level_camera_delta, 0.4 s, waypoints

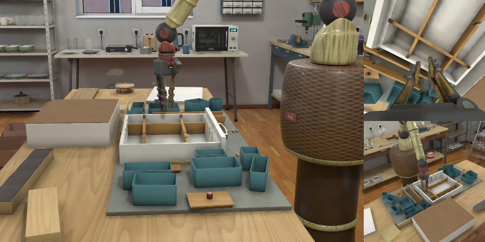R -58 382 1631, 0 100 0, -81 1 -59, 23. Base. Camera 509, 0 27 96, 100 0 0

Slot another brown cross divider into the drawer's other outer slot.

R506493533500552501500 B500500500
